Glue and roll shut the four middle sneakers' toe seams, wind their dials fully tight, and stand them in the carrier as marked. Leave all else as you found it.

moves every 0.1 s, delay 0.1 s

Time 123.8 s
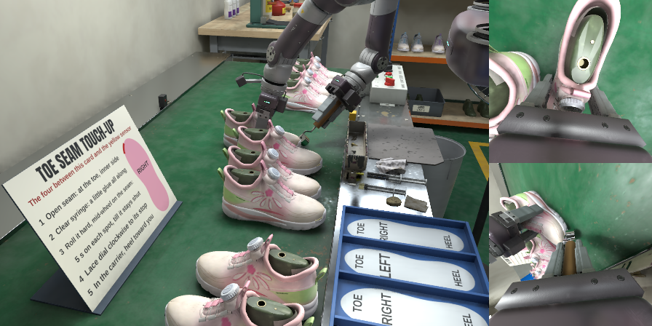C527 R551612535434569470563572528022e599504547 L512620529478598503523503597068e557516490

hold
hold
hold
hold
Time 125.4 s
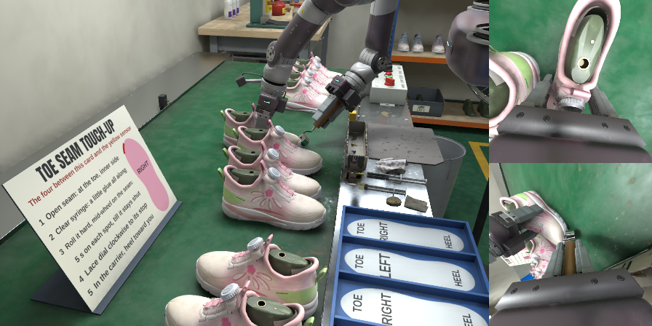C527 R551612535434569470563572528022e599504547 L512620529478598503523503597068e557516490

hold
hold
hold
hold
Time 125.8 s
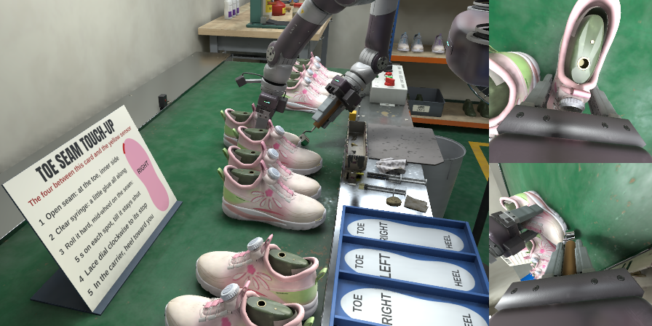C527 R551612535434569470563572528022e599504547 L512620529478598503523503597068e557516490

hold
hold
hold
hold
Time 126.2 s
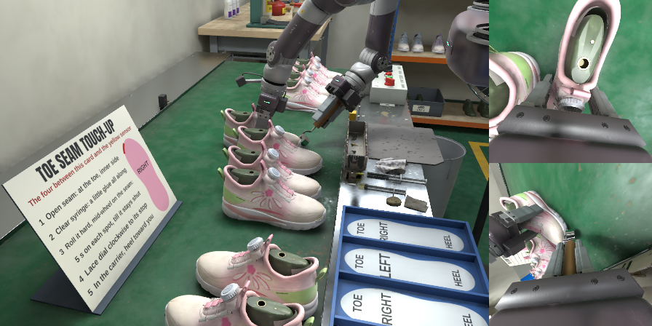C527 R551612535434569470563572528022e599504547 L512620529478598503523503597068e557516490

hold
hold
hold
hold
